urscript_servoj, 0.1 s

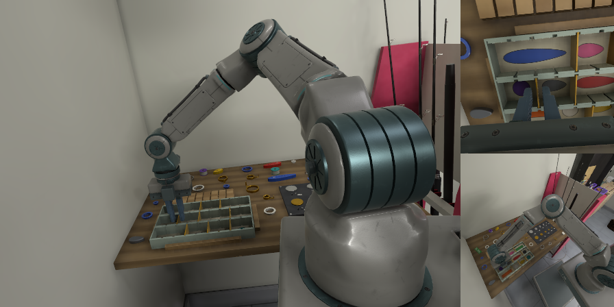R joints -106 -68 -127 97 -68 54 87, 476 -335 38, -1 0 -100, -98 -19 1, 16. Torso joints 536. Base. Camera 141 342 485, 21 -91 -35, -98 -18 -12
servoj([-1.8425, -1.1836, -2.2141, 1.6971, -1.1795, 0.9346, 1.5182])
rq_move(218)
set_torso([0.536])
set_base([0.000, 0.000, 0.0000])

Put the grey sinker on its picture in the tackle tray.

servoj([-1.8330, -1.1593, -2.1900, 1.7056, -1.1645, 0.9551, 1.4849])
set_base([0.000, 0.000, 0.0004])
